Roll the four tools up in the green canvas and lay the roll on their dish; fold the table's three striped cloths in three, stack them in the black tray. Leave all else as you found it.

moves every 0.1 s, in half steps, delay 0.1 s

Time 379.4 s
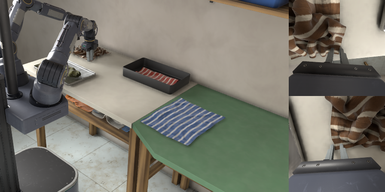C529 R429728771502600502553497585018e419645696 L393729802502600502420503439019e335638757

hold
L499506496498500501500
R500506496
R500506496498500501492 L499506496498500501492
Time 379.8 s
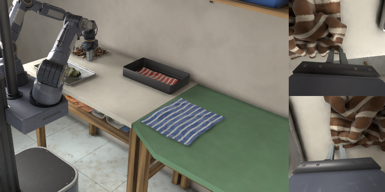C529 R429728771501600502553497585015e419645696 L393729802502600502420502440016e335638757

R500508496498500501492 L499506496498500501492
hold
R500508496500500500500
L501504497
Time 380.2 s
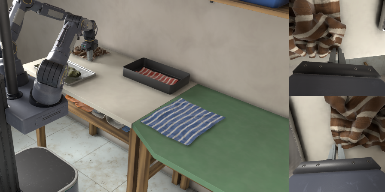C529 R428728771501600502553498585007e419645696 L393729802502600501420502440007e335638757

hold
L501506497
hold
hold
L501504497
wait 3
R502506495
hold
R500508496 L501506497
hold
hold
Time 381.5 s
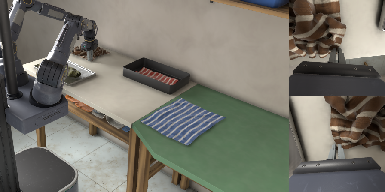C529 R428728771501600502553497585007e419644696 L393729802502600501420502440007e335638757

L499504498
hold
hold
hold
L501506497
hold
hold
hold
hold
L499504498
hold
hold
hold
L501506497
hold
hold
hold
L499504498
hold
hold
L501506497
hold
hold
hold
L499504498
hold
hold
hold
L501506497
hold
hold
hold
hold
L499504498
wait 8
R502506495 L501502497
hold
hold
hold
hold
hold
hold
R501504497
L499500496
R500502496
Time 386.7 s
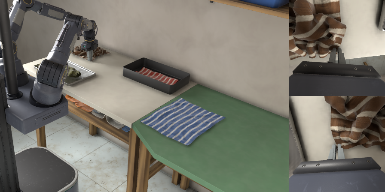C529 R428728771501600502553498585005e419644696 L393729802502600501420502440007e335638757

R500500496500500500495 L501496497
R500496496 L501494497500500500495
R500492496 L501488497
R501486497 L499484498
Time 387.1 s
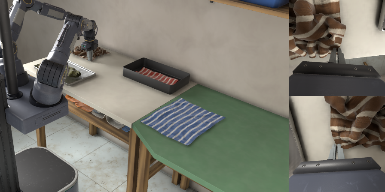C529 R428728771501600502553498585004e419644695 L393728801502600501420502440005e335638757

R501484497 L499482498
R501488497
hold
R499498498
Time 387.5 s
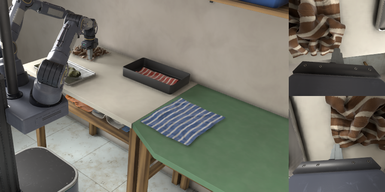C529 R429726771501600502553498585000e419643695 L393726801502600501420502440000e334637756

R501498497500500500529 L501496497500500500525
R502492499498500501500 L502492499499500503500
R503488501496500501500 L504488499
R504488505 L504488500
R504490505 L503488501501500502500
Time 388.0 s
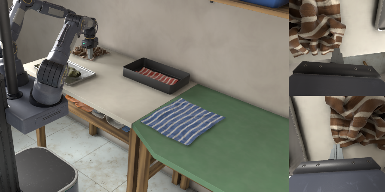C529 R429724771501600501553499585007e419644696 L393725802501600500420500440003e335637756

R503492503 L503492501
R503496501 L504496499
hold
hold
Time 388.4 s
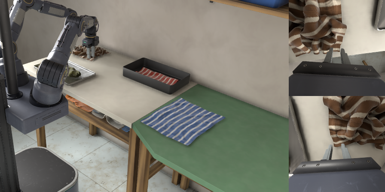C529 R430723772500600500553500585029e419646696 L394723802500600500420500440025e336637756

R501498497 L499498498500500500504
R503502501 L500502500
R503506503 L503508501
R503510503499498503500 L503512503
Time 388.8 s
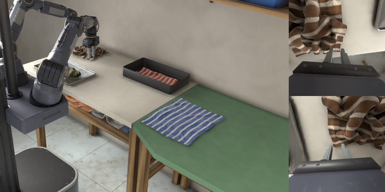C529 R430724773500600500553500585029e419647697 L394724803500600500420500440025e336637756

R506512504 L503512503
R505512502 L503510503
R503510501 L503510501
R499508498 L501508497
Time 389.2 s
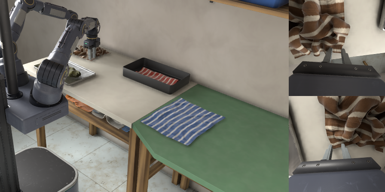C529 R431726774499600499552501585029e420651698 L394726804500600500420500440029e337639757

R501506497 L501506497
R501502497 L499502498
L499500498
hold
